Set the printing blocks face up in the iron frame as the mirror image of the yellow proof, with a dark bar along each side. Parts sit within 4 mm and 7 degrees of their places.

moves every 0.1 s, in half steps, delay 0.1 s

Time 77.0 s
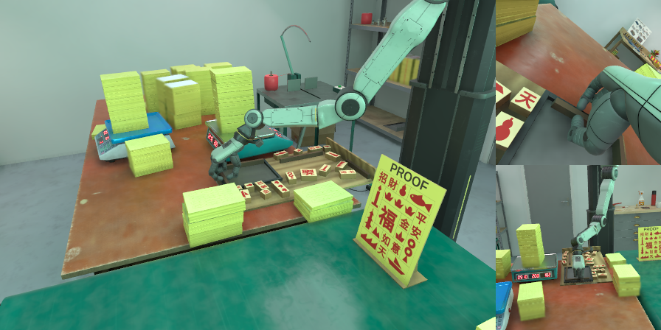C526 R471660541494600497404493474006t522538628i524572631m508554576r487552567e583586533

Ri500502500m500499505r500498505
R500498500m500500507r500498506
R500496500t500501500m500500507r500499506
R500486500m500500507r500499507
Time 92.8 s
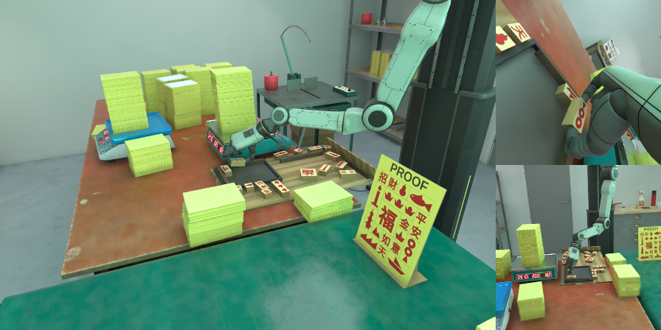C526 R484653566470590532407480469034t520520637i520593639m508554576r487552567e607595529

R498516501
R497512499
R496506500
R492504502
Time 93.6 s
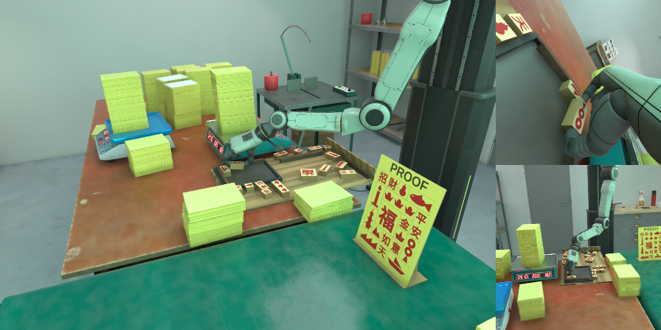C526 R482656567469590532407479469035t520519637i521591638m508554576r487552567e604595530

R498506501t500505500i500496500
R500504500t500500501i500500501
Ri500501502
R498504501t500501502i500501503
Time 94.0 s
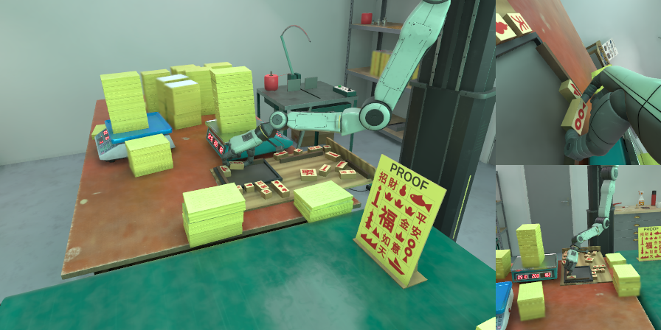C526 R482656567469590532407479469037t520517638i520592638m508554576r487552567e604595530

Ri499502504
Rt499499506i499504507
Rt499500506i500504507
Rt499503504i500508507
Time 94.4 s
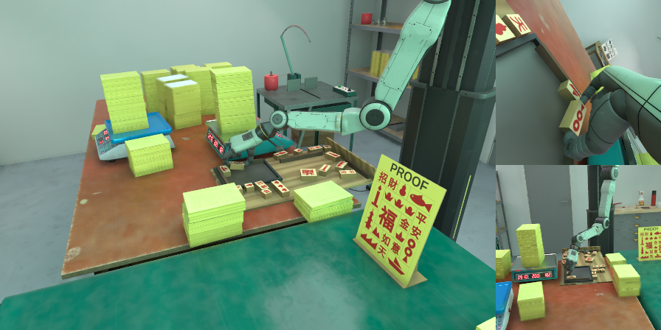C526 R482655567468589532407478469039t520514643i520590643m508554576r487552567e604595530

Rt498504501i500511506
Rt498506499i500513504
R495512498t498506498i500514503
R493510499t498504499i500515502
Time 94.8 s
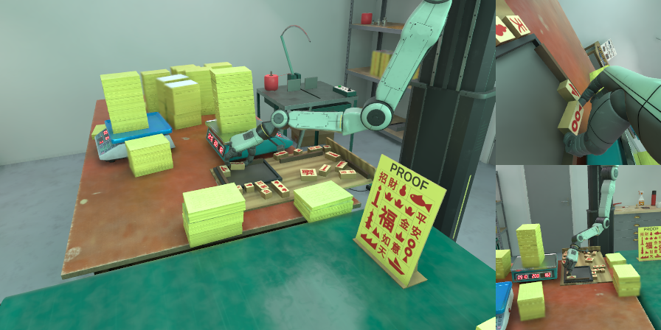C526 R482655567468589532408478469038t518515645i520590648m508554576r487552567e605595530

R491506500t502503499i501516501
R490498499t502499503i500511501m500498513r500497512
R492480498t502502503i500503500m500498511r500497510
R492462498t501507502i500498499m500500504r500499504
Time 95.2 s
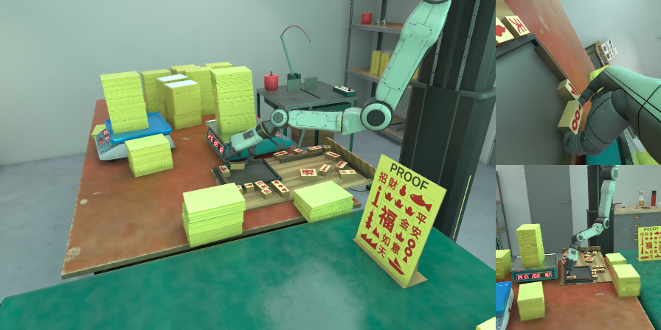C526 R482654567469590532407479469038t519515646i520592649m508552583r487549574e605595530

R497470499t501510500i501491498m500500496r500500497
hold
Rt500490499i499510499m499500506r500499505
Rt500491501i499509500
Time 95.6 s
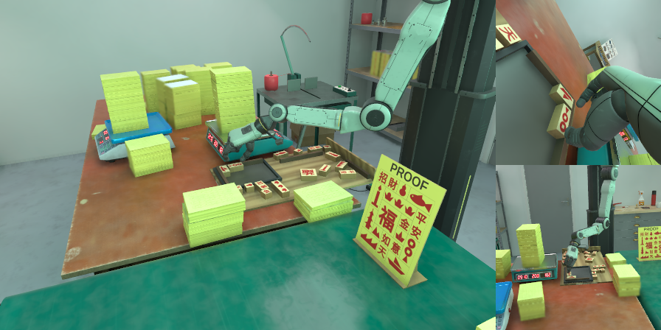C526 R482649567470590532407480469026t520524647i521588647m508552582r487549574e605595530

R503500498t500489501i499509498
R539500492496502497500t500498496i500502497
R581500485492504493500t500503500i500497500m501500500r500500499
R610500480491506491500t500498501i500500499r500500501
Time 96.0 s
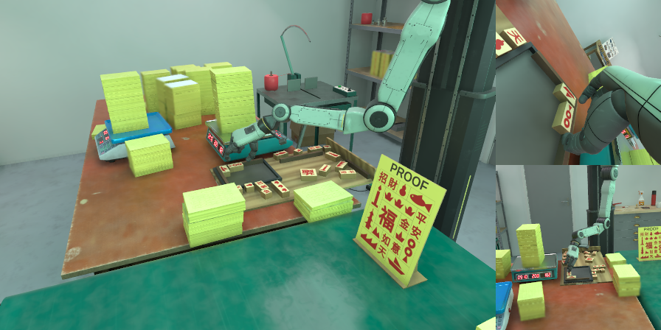C526 R487649566471591530407481470042t520514646i520598645m507552589r487548579e608596529

R624500476490508490500t500499498
R629502476489508488500t500504501i500496499m500500499r500500499
R627504477489508488500t500512500i501489499m500500496r500500496
R627504477487508489500t498500497i500502499m499500501r500501500
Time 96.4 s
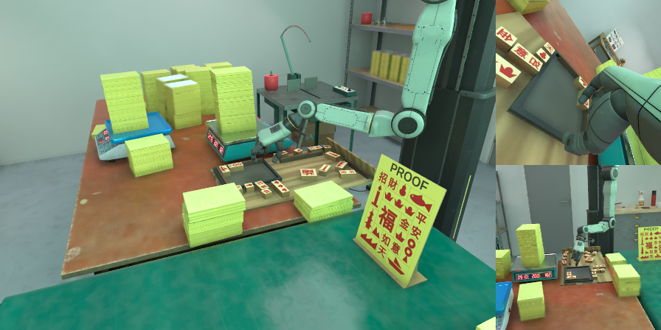C526 R515649560479595524404485477038t520516647i520594645m508552588r487548579e629599520

R629502476487510489500t498496496r500500502
R630502475489510488500
R629504476487508489500
R629504476487508489500
